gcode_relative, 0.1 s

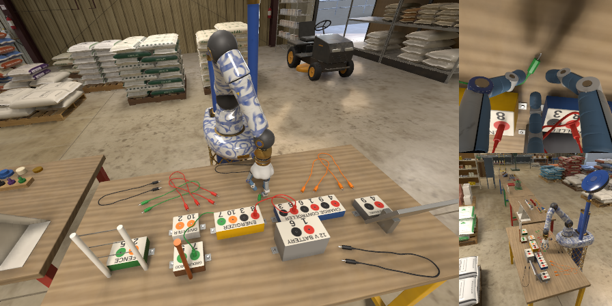R 409 75 66, -1 -1 -100, 38 92 -1, 33, tips 0 -24 146, 21 12 146, -21 12 147. Base. Camera 997 -111 714, -80 9 -60, 15 99 -6

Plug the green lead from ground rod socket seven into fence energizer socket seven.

G91 G1 X0.0 Y0.4 Z-4.6 A0.1 B-0.2 C0.1 S32.6
